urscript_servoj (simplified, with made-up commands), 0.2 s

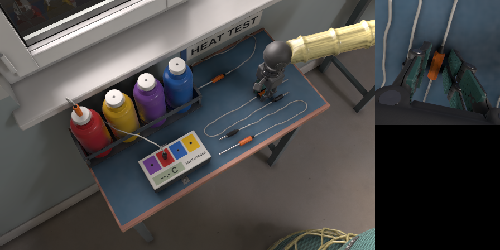R joints 109 53 65 109 98 78 -23, 708 -269 22, 0 0 -100, 97 -24 0, 30. Torso joints 447. Base. Camera 449 388 1195, 28 -29 -92, -71 -70 0
servoj([1.9030, 0.9330, 1.1405, 1.9075, 1.7036, 1.3603, -0.4080])
rq_move(186)
set_torso([0.447])
set_base([0.000, 0.000, 0.0000])

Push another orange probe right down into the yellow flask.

servoj([1.9031, 0.9320, 1.1408, 1.9074, 1.7050, 1.3605, -0.4073])
rq_move(254)
set_base([0.000, 0.000, -0.0004])
